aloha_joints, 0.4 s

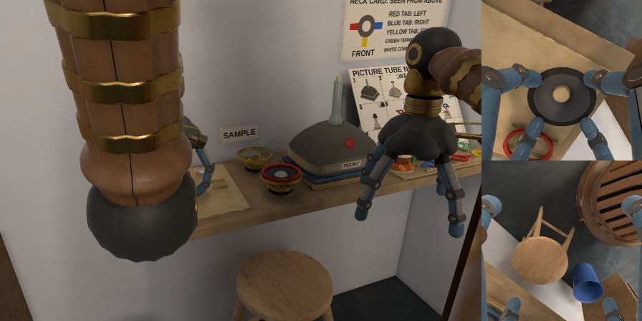R joints 11 -28 -4 137 -2 -110 -98, 313 -263 838, 0 0 -100, 0 100 0, 195, tips 0 -110 179, 109 0 179, 0 109 179, -109 0 179. L joints 5 12 -19 97 4 -108 -8, 607 132 816, 0 0 -100, -92 40 0, 83, tips 0 52 179, 50 0 179, 0 -51 179, -52 0 179. Torso joints 459. Camera -91 261 1180, 85 -36 -39, -40 -92 -2
[0.085, 0.213, -0.339, 1.693, 0.076, -1.888, -0.142, 0.43, 0.000, 0.052, 0.179, 0.050, 0.000, 0.179, 0.000, -0.051, 0.179, -0.052, 0.000, 0.179, 0.190, -0.483, -0.062, 2.396, -0.031, -1.914, -1.716, 1.00, 0.000, -0.110, 0.179, 0.109, 0.000, 0.179, 0.000, 0.109, 0.179, -0.109, 0.000, 0.179, 0.459]

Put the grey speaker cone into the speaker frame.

[0.085, 0.213, -0.339, 1.690, 0.075, -1.887, -0.143, 0.32, 0.000, 0.043, 0.176, 0.038, 0.000, 0.175, 0.000, -0.038, 0.175, -0.038, 0.000, 0.175, 0.190, -0.482, -0.062, 2.396, -0.031, -1.915, -1.716, 1.00, 0.000, -0.110, 0.179, 0.109, 0.000, 0.179, 0.000, 0.109, 0.179, -0.109, 0.000, 0.179, 0.459]
